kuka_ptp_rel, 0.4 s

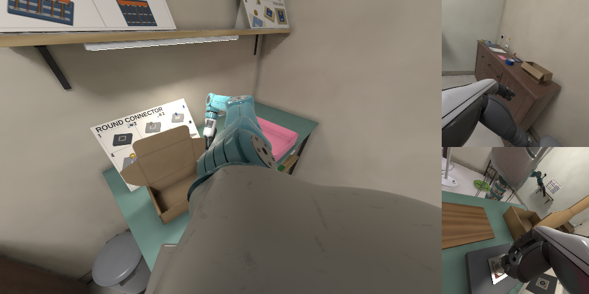R joints -37 78 33 40 -59 102 45, 183 -679 82, 0 0 -100, 25 97 0, 18, tips 15 31 124, 24 64 125, 6 64 124. L joints -11 17 8 144 33 -63 65, 415 194 145, 38 -77 -52, -86 -50 11, 96, tips 15 12 123, 21 -106 124, 4 -106 125. Torso joints 278. Base. Head -86 39. Camera 86 -85 564, 6 -77 -63, -100 -8 0

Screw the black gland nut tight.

R: PTP_REL {A1 -10.93, A2 -18.46, A3 27.95, A4 22.14, A5 -8.81, A6 -16.23, A7 40.14}
R: GRIP(3.5)
L: PTP_REL {A1 -0.08, A2 -0.03, A3 -0.02, A4 -0.04, A5 -0.02, A6 0.09, A7 -0.06}
